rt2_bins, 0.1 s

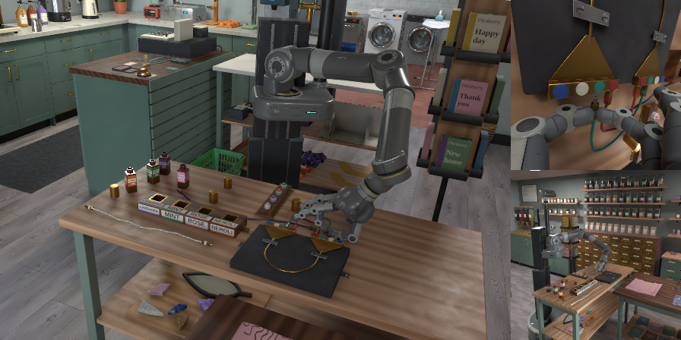R 590 90 33, -22 -48 -85, -35 -77 53, 2, tips 0 -15 158, 30 95 177, 0 10 160, -30 94 176. Base. Camera 1697 -200 746, -90 6 -42, 5 100 5

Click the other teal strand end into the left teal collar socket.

0 130 128 128 128 128 128 255 128 128 128 128 128 128 128 128 128 128 128 128 128 128 128
